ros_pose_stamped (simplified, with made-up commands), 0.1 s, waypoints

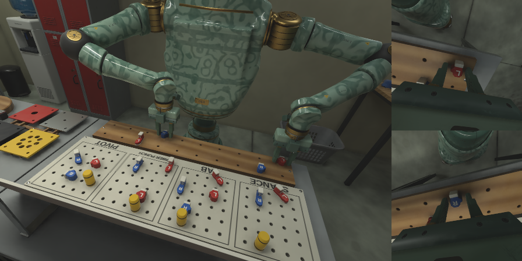R 264 -117 857, -1 1 -100, 1 100 1, 42. L 265 346 855, 0 -1 -100, 1 100 -1, 42. Base. Camera 853 128 1326, -80 -16 -58, -25 96 8
right_pose: {position: {x: 0.2644, y: -0.1171, z: 0.8566}, orientation: {x: -0.003, y: -1.000, z: -0.005, w: 0.004}}
right_gripper: {position: 0.0418}
left_pose: {position: {x: 0.2647, y: 0.3465, z: 0.8553}, orientation: {x: -0.004, y: -1.000, z: 0.003, w: 0.000}}
left_gripper: {position: 0.0418}
base: {forward: 0.0000, left: 0.0000, turn_left: 0.000}

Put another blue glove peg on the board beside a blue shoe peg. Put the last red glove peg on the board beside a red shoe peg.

right_pose: {position: {x: 0.2643, y: -0.1173, z: 0.8565}, orientation: {x: 0.002, y: -1.000, z: -0.004, w: 0.005}}
right_gripper: {position: 0.0002}
left_gripper: {position: 0.0004}
base: {forward: -0.0007, left: -0.0005, turn_left: 0.000}
